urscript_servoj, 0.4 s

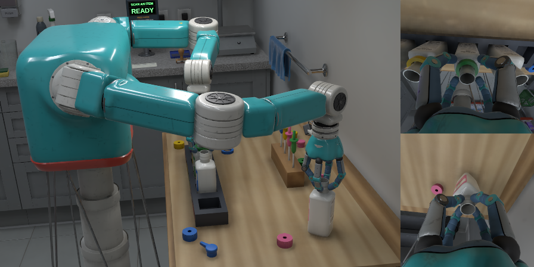R joints 72 48 -67 67 -96 87 -111, 572 -297 144, 0 0 -100, 81 -59 0, 20, tips 0 -16 122, 17 0 123, 0 18 122, -17 0 122. L joints 87 21 -82 109 -95 82 63, 312 -12 145, 0 -1 -100, 74 -67 0, 53, tips 0 33 123, 33 0 123, 0 -33 123, -33 0 123. Torso joints 531. Base. Camera 209 -1342 730, 7 92 -38, 99 -9 -5
servoj([1.2576, 0.8298, -1.1622, 1.1709, -1.6668, 1.5115, -1.9348]) # right
rq_move(214) # right
set_thumb([0.000, -0.016, 0.122]) # right
set_index([0.017, 0.000, 0.123]) # right
set_middle([0.000, 0.018, 0.122]) # right
set_ring([-0.017, 0.000, 0.122]) # right
servoj([1.5186, 0.3665, -1.4258, 1.8950, -1.6588, 1.4267, 1.0938]) # left
rq_move(149) # left
set_thumb([0.000, 0.033, 0.123]) # left
set_index([0.033, 0.000, 0.123]) # left
set_middle([0.000, -0.033, 0.123]) # left
set_ring([-0.033, 0.000, 0.123]) # left
set_torso([0.531])
set_base([0.000, 0.000, 0.0000])

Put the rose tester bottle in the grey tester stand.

servoj([1.2749, 0.8672, -1.1511, 1.2451, -1.6487, 1.5447, -1.9008]) # right
rq_move(245) # right
set_thumb([0.000, -0.001, 0.114]) # right
set_index([-0.005, 0.000, 0.110]) # right
set_middle([0.000, -0.004, 0.109]) # right
set_ring([0.004, 0.000, 0.110]) # right
servoj([1.5537, 0.3850, -1.3857, 1.9010, -1.6088, 1.4548, 1.0856]) # left
rq_move(169) # left
set_thumb([0.000, 0.025, 0.123]) # left
set_index([0.026, 0.000, 0.123]) # left
set_middle([0.000, -0.025, 0.123]) # left
set_ring([-0.025, 0.000, 0.123]) # left
